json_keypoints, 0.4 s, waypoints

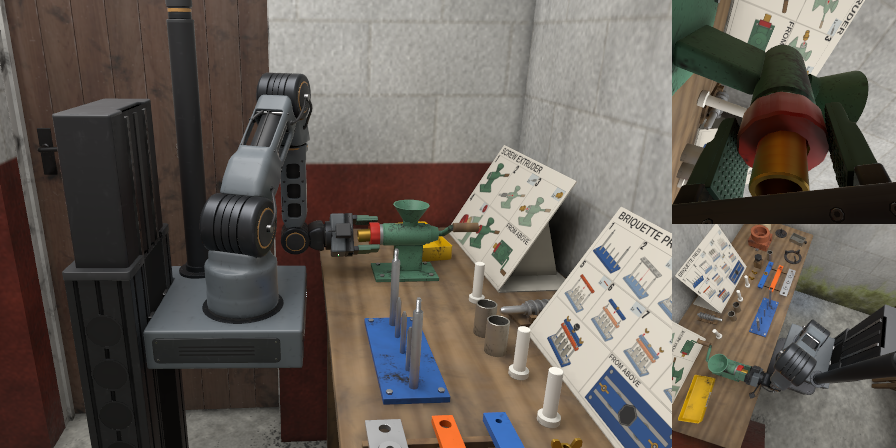R 340 272 906, 100 4 1, -3 59 81, 59. Base. Camera 213 -995 1366, 3 95 -32, 100 -3 1
{"arm": {"points": [219.9, 267.1, 905.1, 341.1, 248.7, 874.1, 338.6, 295.3, 938.2]}, "base": [0.0, 0.0, 0.000]}

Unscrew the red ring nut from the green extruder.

{"arm": {"points": [218.8, 266.1, 904.4, 340.3, 237.0, 906.1, 337.1, 306.2, 903.4]}, "base": [0.2, 0.0, 0.000]}
